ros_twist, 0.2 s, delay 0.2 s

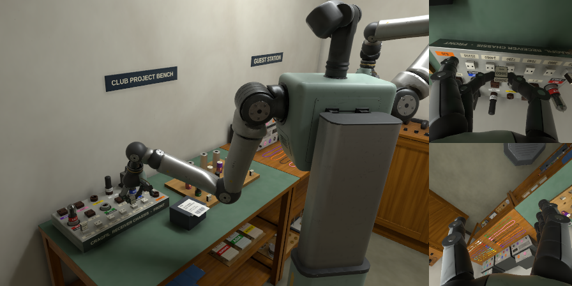R 416 -339 500, 0 0 -100, 0 100 0, 126, tips 0 -75 145, 23 74 147, 0 74 147, -23 74 147. L 285 647 137, 23 14 -96, -65 76 -4, 16, tips 0 19 143, 23 -79 145, 0 -15 144, -23 -83 144. Base. Camera -843 501 845, 91 -14 -38, -14 -99 4

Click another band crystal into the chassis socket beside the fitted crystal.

right_twist: {linear: {x: 0.000, y: 0.000, z: 0.000}, angular: {x: 0.00, y: 0.00, z: 0.00}}
right_gripper: {position: 0.126}
right_thumb: {thumb_x: 0.000, thumb_y: 0.000, thumb_z: 0.000}
right_index: {index_x: 0.000, index_y: 0.000, index_z: 0.000}
right_middle: {middle_x: 0.000, middle_y: 0.000, middle_z: 0.000}
right_ring: {ring_x: 0.000, ring_y: 0.000, ring_z: 0.000}
left_twist: {linear: {x: -0.092, y: 0.199, z: -0.013}, angular: {x: 0.00, y: 0.00, z: 0.00}}
left_gripper: {position: 0.002}
left_thumb: {thumb_x: 0.000, thumb_y: 0.000, thumb_z: 0.000}
left_index: {index_x: 0.000, index_y: 0.000, index_z: 0.000}
left_middle: {middle_x: 0.000, middle_y: 0.000, middle_z: 0.000}
left_ring: {ring_x: 0.000, ring_y: 0.000, ring_z: 0.000}
cmd_vel: {linear: {x: 0.000, y: 0.000}, angular: {z: 0.00}}
